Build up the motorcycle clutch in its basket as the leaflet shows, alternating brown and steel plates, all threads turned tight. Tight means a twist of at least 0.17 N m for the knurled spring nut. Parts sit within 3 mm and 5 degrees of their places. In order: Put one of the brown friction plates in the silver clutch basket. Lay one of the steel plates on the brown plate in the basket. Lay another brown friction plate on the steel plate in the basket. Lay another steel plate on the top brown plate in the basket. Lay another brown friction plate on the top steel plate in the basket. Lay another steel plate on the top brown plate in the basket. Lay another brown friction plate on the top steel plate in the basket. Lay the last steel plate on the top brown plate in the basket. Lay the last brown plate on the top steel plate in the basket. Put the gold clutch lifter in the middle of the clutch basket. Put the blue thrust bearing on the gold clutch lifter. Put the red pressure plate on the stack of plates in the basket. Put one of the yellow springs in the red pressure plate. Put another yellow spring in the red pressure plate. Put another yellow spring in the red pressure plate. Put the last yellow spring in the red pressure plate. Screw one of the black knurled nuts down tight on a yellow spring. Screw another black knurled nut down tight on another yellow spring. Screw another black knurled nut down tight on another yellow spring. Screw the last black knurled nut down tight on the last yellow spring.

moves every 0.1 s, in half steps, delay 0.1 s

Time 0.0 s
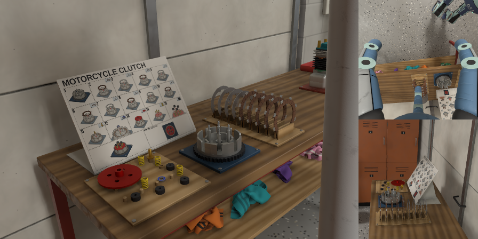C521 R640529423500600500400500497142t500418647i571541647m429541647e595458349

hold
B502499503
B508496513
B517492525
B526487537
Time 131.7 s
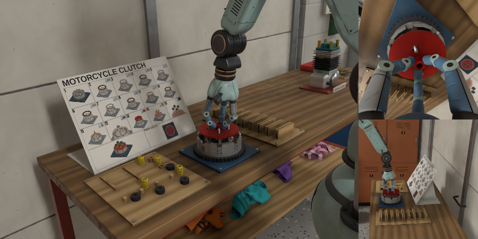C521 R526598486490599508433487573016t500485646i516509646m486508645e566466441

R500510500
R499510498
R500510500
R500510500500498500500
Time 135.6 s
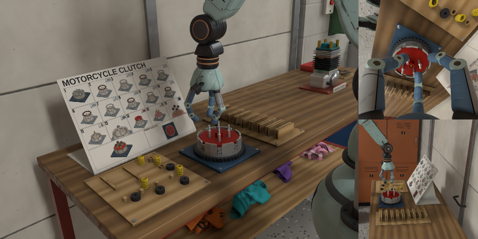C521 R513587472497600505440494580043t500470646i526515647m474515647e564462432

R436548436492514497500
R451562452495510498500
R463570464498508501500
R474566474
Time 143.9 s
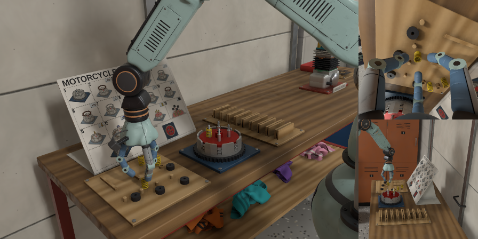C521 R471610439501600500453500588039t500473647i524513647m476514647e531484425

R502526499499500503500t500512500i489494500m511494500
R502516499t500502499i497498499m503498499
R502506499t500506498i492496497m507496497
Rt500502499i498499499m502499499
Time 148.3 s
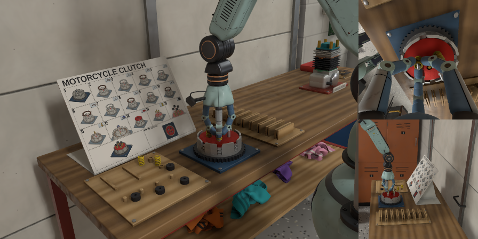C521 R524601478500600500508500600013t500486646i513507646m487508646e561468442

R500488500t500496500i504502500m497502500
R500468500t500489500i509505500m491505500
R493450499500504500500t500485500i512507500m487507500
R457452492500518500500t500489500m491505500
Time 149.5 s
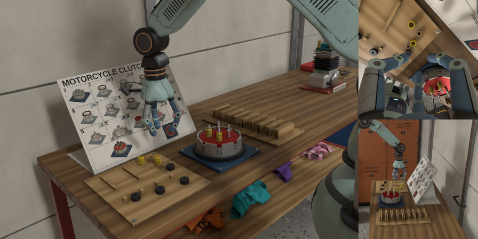C521 R479594471501600500566499575043t500470646i526515647m474515646e543478438

R438562492501528502500
R456560495501522502500
R470546496502516504500
R484526498501508502500
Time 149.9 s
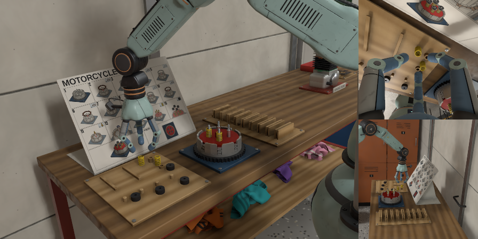C521 R466606469501600500580499560043t500470646i526515647m474515646e531492439

hold
hold
hold
R503516501501500502500t500512500i489494500m510494500
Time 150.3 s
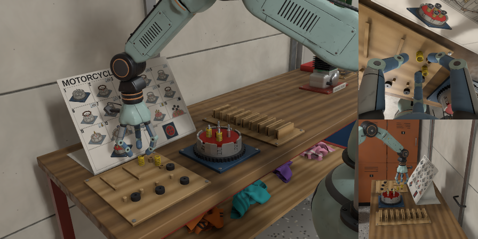C521 R465608469501600500581500559043t500470646i526515647m474515646e529494439

R503528503
R504530505t500512500i489494500m510494500
R503526503t500503500i497499499
R501516502t500504499i494497498m505497498
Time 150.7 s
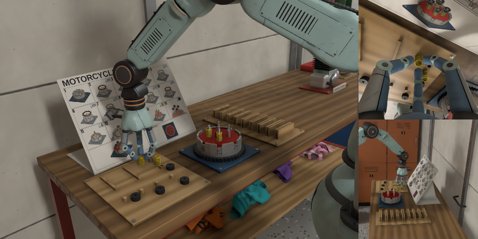C521 R465613469500600500581500559022t500482647i516509647m483510647e528496440

R501506502t500505500i495497500m504498500
Ri497498500m504498500
R500500500t500501499i499499499m501499499
Rt500503497i494497496m506496496
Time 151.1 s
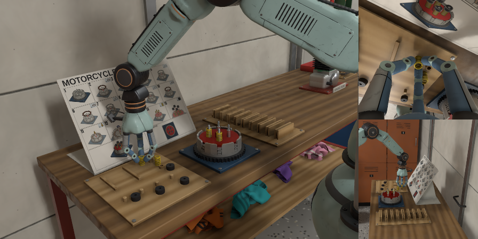C521 R465615470500600500581500559015t500485647i513508647m487508647e527497441

Rt500507496i490494494m509494494
Rt500508496i490494494
hold
Rt500507497i491495495
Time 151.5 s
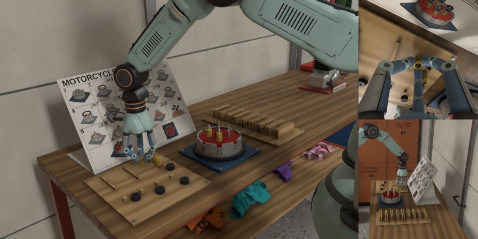C521 R465615470500600500581500559013t500485646i512507646m487507645e527497441

hold
R500496500
R500476500
R504452500
R519426505500494500500
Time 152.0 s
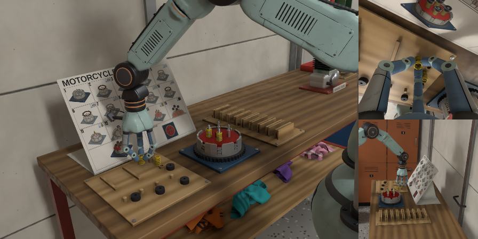C521 R465613470500600500581500559013t500485646i512507646m487507645e528496440

R538410508499488498500
R558408512499484498500
R574422516499482498500
R595446522499484498500
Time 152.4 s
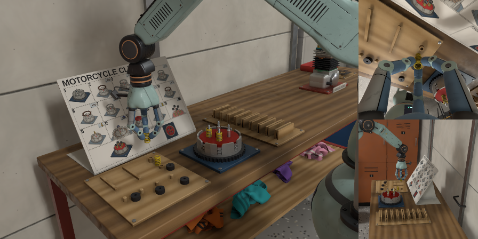C521 R473595471500600500576500565013t500485646i512507646m487507645e538483438

R609474525499486498500
R617490528500486500500
R618496527499486498500
R618498525499486498500
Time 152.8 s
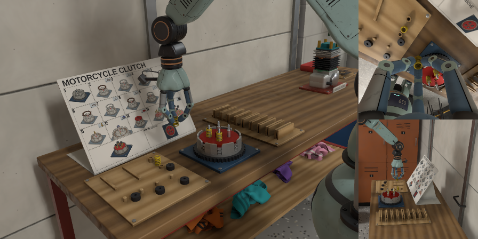C521 R496587477499600500568500573013t500485646i512507646m487507645e553470438

R616498526499486498500
R613498525499488498500
R602500524501490497500
R573510517501492497500
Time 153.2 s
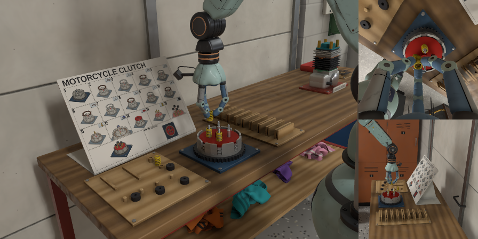C521 R521586483499600500561501580013t500485646i512507646m487507645e566464437

R542520510
R515516504500498500500
R503506501
R500500500
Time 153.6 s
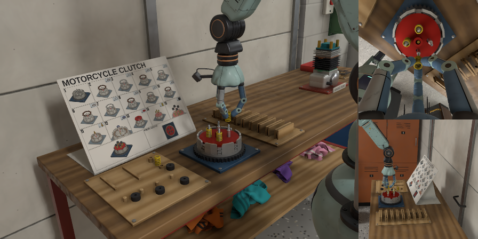C521 R532589485500600500557500582013t500485646i512507646m487507645e570463438

hold
R500502500
R501512502499500498500
R503522501
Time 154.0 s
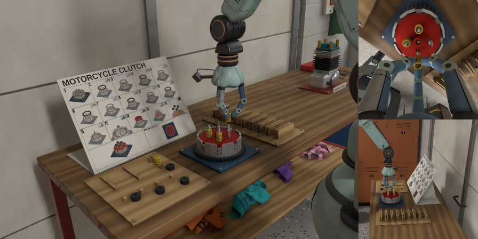C521 R532590485500600500557500582013t500485646i512507646m487507645e570463439

R501526502
R500524500
R500524500
R500528500
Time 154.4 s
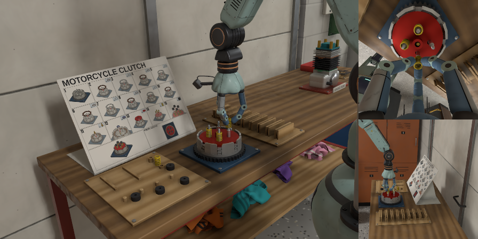C521 R533595486501600500557500582013t500485646i512507646m487507645e568465441

R500530500
R500530500
R500518500
hold
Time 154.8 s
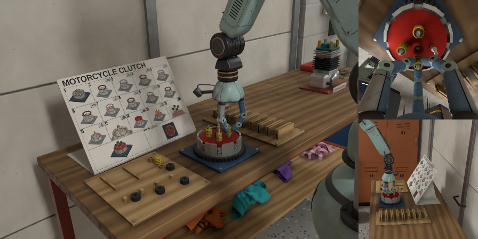C521 R533602486501600500557500582013t500485646i512507646m487507645e565468445

hold
Rt500505498i493497497m507497497
R500498500t500502499i498499499m502499499
R500494500t500499500i501500500m499500500
R500488500t500497500i503501500m497501500
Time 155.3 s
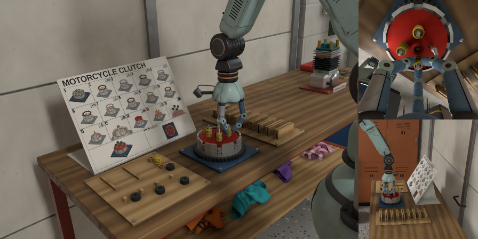C521 R533601486501600500557500582014t500485646i513508646m487508646e565468445

R500470500t500495500i504502500m496502500
R493452499t500485500i512507500m488507500
R462450488502508499500t500488500
R427462477502514499500
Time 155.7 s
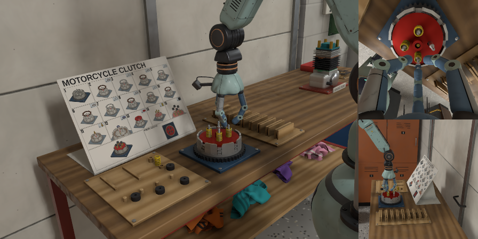C521 R532595486500600500557500582025t500478646i517510646m482510646e567465442

R400484469500518500500t500498500m497502501
R385502465498522501500i501501501m499501501
R378508463498522501500
R382512464501522502500
